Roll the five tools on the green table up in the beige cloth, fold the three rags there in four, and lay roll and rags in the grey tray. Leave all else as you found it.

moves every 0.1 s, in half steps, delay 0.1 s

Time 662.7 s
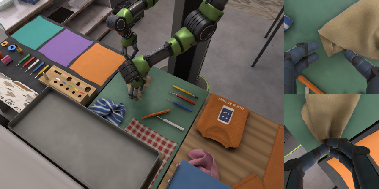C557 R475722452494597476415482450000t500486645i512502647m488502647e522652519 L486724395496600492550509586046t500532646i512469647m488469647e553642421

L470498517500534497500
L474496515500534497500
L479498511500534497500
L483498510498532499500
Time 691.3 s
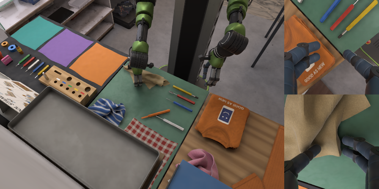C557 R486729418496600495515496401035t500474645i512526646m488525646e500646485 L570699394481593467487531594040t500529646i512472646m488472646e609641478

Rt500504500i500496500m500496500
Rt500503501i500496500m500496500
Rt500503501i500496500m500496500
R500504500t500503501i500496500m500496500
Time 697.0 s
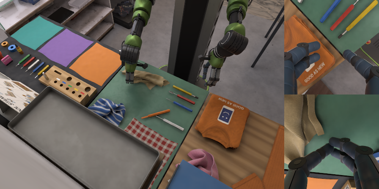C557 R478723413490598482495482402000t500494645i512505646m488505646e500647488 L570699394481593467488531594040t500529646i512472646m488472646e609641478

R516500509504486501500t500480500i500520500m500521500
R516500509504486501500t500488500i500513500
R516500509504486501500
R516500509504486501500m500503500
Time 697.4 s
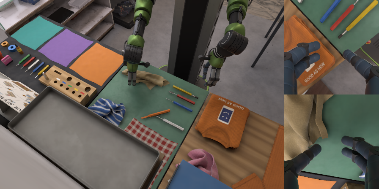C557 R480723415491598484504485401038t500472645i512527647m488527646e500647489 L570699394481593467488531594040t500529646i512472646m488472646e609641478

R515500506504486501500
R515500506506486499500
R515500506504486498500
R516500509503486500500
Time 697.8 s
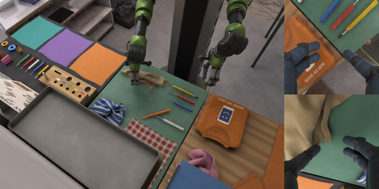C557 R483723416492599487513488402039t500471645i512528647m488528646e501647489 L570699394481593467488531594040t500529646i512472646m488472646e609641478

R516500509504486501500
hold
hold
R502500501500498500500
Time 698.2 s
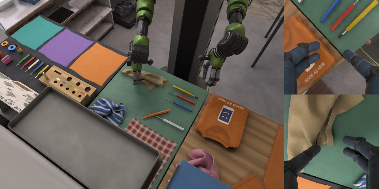C557 R485724417493599488519490402039t500471645i512528647m488528646e501647490 L570699394481593467488531594040t500529646i512472646m488472646e609641478

hold
hold
R500498503
R500488503e500490500 L499490502e500490500
R500474503e500476500 L499474502e500476500
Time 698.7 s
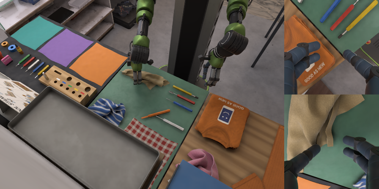C557 R485724417493599488519490402039t500471645i512528647m488528646e501647490 L570699394481593467488531594040t500529646i512472646m488472646e609641478

R500462500e500462500 L500462500e500462500
R500464500e500462500 L502464501e500462500
R500476500 L502478501
R500490503 L500490503
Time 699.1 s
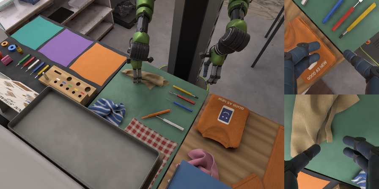C557 R485718417493599488519490402039t500471645i512528647m488528646e501641490 L570693394481593467488531594040t500529646i512472646m488472646e609635477

hold
hold
hold
R500508503504500498500t500503500i500496500m500497500
R502516504508498496500t500512500i500488500m500489500
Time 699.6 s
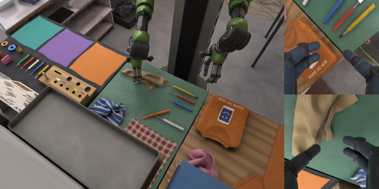C557 R485717417493599488519490402039t500471645i512528647m488528646e501641490 L570693394481593467488531594040t500529646i512472646m488472646e609635478

R504522505512498494500i500487500m500488500
R502524507512498494500t500512500i500487500m500488500
R501522506514498495500t500505500i500494500m500495500
R501522506514498495500t500505500i500495500m500495500
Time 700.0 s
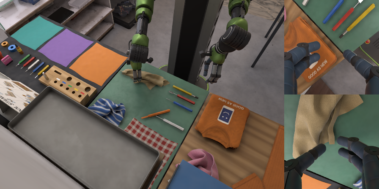C557 R485721417496600495520496402014t500484645i512515647m488516647e500640485 L570693394481593467488531594040t500529646i512472646m488472646e609635478

R502520504514496495500t500502499i500498499m500499499
R502518504512496494500t500506498i500494498m500495499
R500516503508498496500t500502499i500497499m500498499
R500514503506500499500t500506498i500494498m500495499
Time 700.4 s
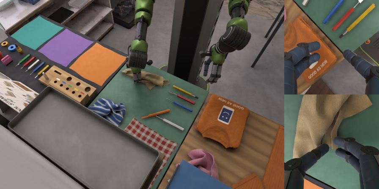C557 R486725418499600503522503403006t500489644i512510646m488512646e500639479 L570693394481593467488531594040t500529646i512472646m488472646e609635478

R501514506t500510496i500492497m500492497
R502512504502500501500t500499501i500501501m500501501
R500512503502500501500t500495503i500505502m500502502
R500510503503500500500t500493503
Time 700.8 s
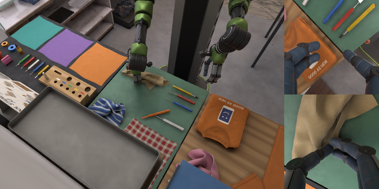C557 R486728419499600505522505403000t500493643i512506645m488508645e499639478 L570693394481593467488531594040t500529646i512472646m488472646e609635478

R500510503
R500508503503500500500
R499506502502500501500
hold
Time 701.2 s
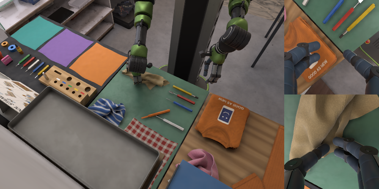C557 R486729419499600506522506403006t500488645i512511647m488510646e499639476 L570693394481593467487531594040t500529646i512472646m488472646e609635478

hold
hold
R502502501t500491500i500510500m500511500
R501502498t500483500i500521500m500523500
Rt500476500i500533499m500534499
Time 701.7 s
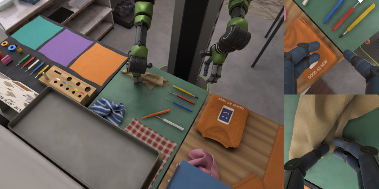C557 R485729419499600507522507403007t500486645i512511646m488510646e499639476 L570693394481593467487531594040t500529646i512472646m488472646e609635478

R501500496t500482500i500532499m500534499
R502502497i500527498m500528498
R502502494i500518498m500518498
Rt500502500i500507500m500507500
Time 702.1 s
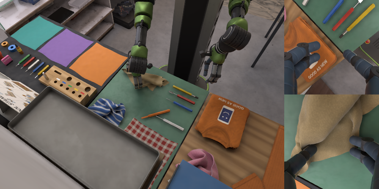C557 R486729418499600506522506403064t500464645i512545644m488546644e499638475 L570693394481593467488531594040t500529646i512472646m488472646e609635478

R501502496t500508499i500491502m500490502
R502500497t500514497i500482501m500481502
R502502497t500515496i500480500m500479501
R503502500t500511497i500485500m500484500
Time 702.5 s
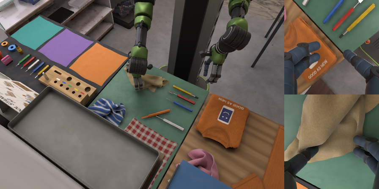C557 R486729416499600506522506403055t500470644i512542645m488543645e499638474 L570693394481593467487531594040t500529646i512472646m488472646e609635478

R501502498t500506500i500491500
R502500497t500501502
R501500496i500498501m500498501
R502500497
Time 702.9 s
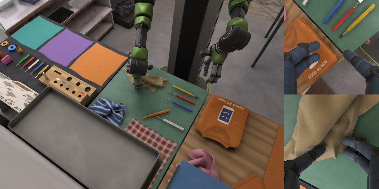C557 R486729416499600506522507403029t500481643i512526645m488527645e499638472 L570693394481593467487531594040t500529646i512472646m488472646e609635478

R502500497t500499501
R502500497
R501500496m500501501
hold
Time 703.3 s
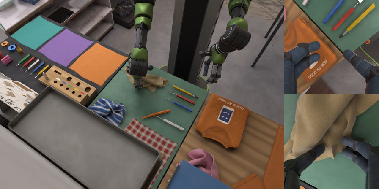C557 R486729415499600507522507403029t500479644i512525646m488525645e499637471 L570693394481593467488531594040t500529646i512472646m488472646e609635478

hold
Rm500502501
Rt500499501
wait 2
R501500498
R501500496t500501500
R502500494498500499500
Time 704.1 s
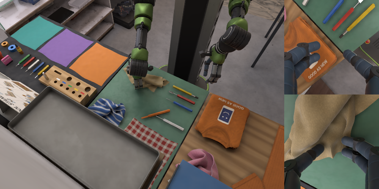C557 R486729414499600507522507403030t500478645i512525646m488525646e499637471 L570693394481593467488531594040t500529646i512472646m488472646e609635478

R502500494
R502500494497500500500m500501501
R501500496497500500500
R502502497493500500500
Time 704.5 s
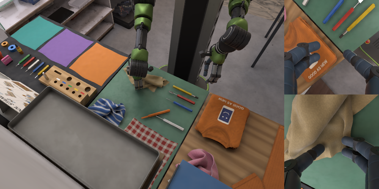C557 R487729413499600506522506403029t500479645i512526646m488525646e499637470 L570693394481593467488531594040t500529646i512472646m488472646e609635478

R501504498490500497500
R502504501490500497500i500500501
hold
hold
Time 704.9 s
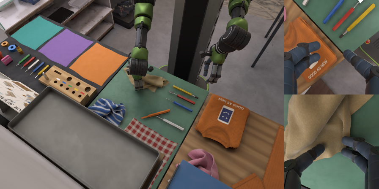C557 R487729412500600501522501402029t500479645i512525646m488524646e499638472 L570693394481593467488531594040t500529646i512472646m488472646e609635478

Rt500501500
hold
Rm500501500
R500504503498500499500i500499500
R500504503496500499500
R500504503494500498500
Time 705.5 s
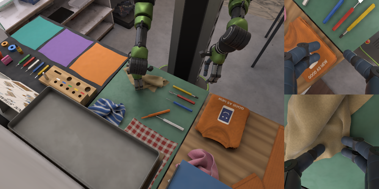C557 R487729412500600499522499402027t500480645i512525646m488524646e499638474 L570693394481593467488531594040t500529646i512472646m488472646e609635478

R500506503494500498500
R500506503
hold
hold
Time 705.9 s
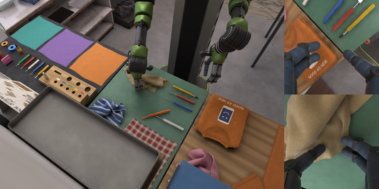C557 R487729412501600497522496402027t500481645i512524646m488525646e499638475 L570692394481593467488531594040t500529646i512472646m488472646e609635478

Rt500503499i500498499m500498500
Rt500508498i500494499m500494499
Rt500513495i500490497m500490497
Rt500512496i500490498m500490498
Rt500509497i500492498m500491498
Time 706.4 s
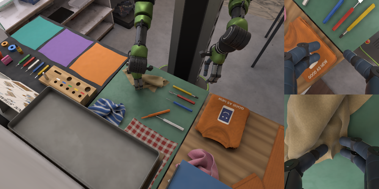C557 R487730412501600496522496403011t500490642i512518645m488518644e499639475 L570693394481593467487531594040t500529646i512472646m488472646e609635478

Rt500505499i500494499
Rt500504499i500495499m500495499
Rt500504499i500495499m500496500
Rm500496500
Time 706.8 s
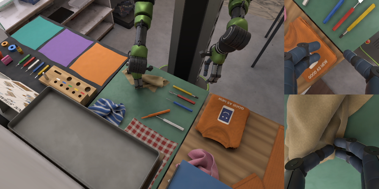C557 R487730412501600496522496403000t500496640i512511643m488511643e499639475 L570692394481593467487531594040t500529646i512472646m488472646e609635478

Rt500504500i500496500
Rt500504499m500496499
Rt500505499i500496499m500495499
Rt500506498i500495499
Rm500495499
Ri500494498m500494498
Rt500506497
hold
Ri500494498
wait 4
R500498503
R499492502
R499488502
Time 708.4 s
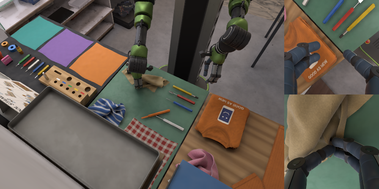C557 R487730412501600496522496403000t500498641i512509644m488510644e499639476 L570693394481593467487531594040t500529646i512472646m488472646e609635478

R498486499m500494498
R500486500
R500486500
R499486502
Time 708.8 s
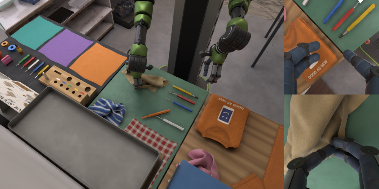C557 R487728412501600496522496403000t500498641i512509644m488510644e499639476 L570693394481593467488531594040t500529646i512472646m488472646e609635478

R499486502
hold
hold
hold
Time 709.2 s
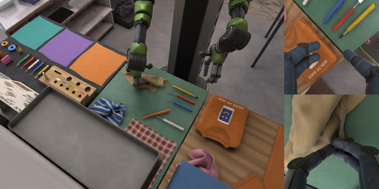C557 R486726412501600496522496403000t500498641i512509644m488510644e499639477 L570693394481593467488531594040t500529646i512472646m488472646e609635478

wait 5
Rt500506497i500495498
hold
R498496499499504502500
R492492494497510500500t500506498
R487488490496516502500
R486486489497518500500
R486486489496520502500t500506497i500494498m500493498
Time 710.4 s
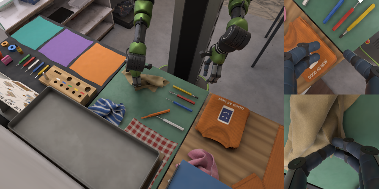C557 R485725411500600495516495401000t500498642i512509644m488510645e499639476 L570693394481593467488531594040t500529646i512472646m488472646e609635478

R484488488497520500500t500507497
R483490490496520502500
R481490488496518502500m500492497
R480490490496518502500i500493498
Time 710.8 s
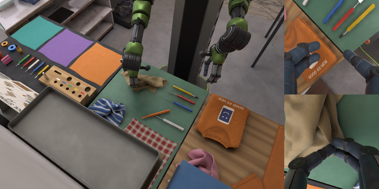C557 R482723408499600493504493400000t500498642i512509645m488510645e498638475 L570693394481593467488531594040t500529646i512472646m488472646e609635478

R480490490496520502500
R480490490496520502500i500493497
R480490490496520502500t500508496i500493497
R477492487496520502500
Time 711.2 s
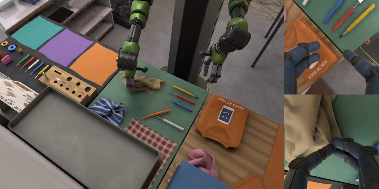C557 R479721406497600491493490401000t500498642i512509645m488510645e497638474 L570693394481593467488531594040t500529646i512472646m488472646e609635478

R476492489496520502500
R477492487496520502500
R474492488496520502500
R480494490496516502500
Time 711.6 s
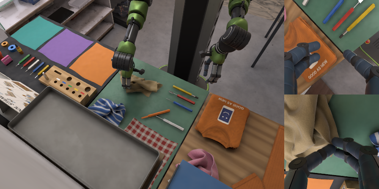C557 R474720404494599489481488403000t500498642i512509645m488510645e495638472 L570693394481593467488531594040t500529646i512472646m488472646e609635478

hold
hold
hold
hold
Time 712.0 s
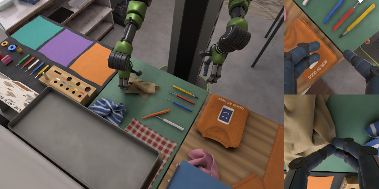C557 R472720403493599488475487404000t500498642i512509645m488510645e494637472 L570693394481593467488531594040t500529646i512472646m488472646e609635478

R500484507494502501500 L485504506498504499500
R497470510490506503500 L468510509498508496500
R496460515486508505500 L455514513496512495500
R498458516485510506500 L452516514496512495500
R498460516486510505500 L451516515498514496500
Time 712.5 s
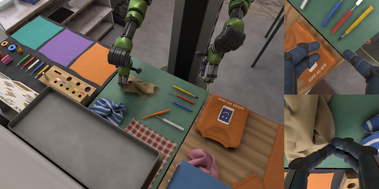C557 R472715404491598483473481406000t500498642i512509645m488510645e496639479 L565694395482593467493532594040t500529646i512472646m488472646e613635474

R498462519486510505500 L449516514498514496500
R497462518486510505500 L448514513498514496500
R497464520486510505500 L448516513498514496500
R496464522486510505500 L446516515498514496500
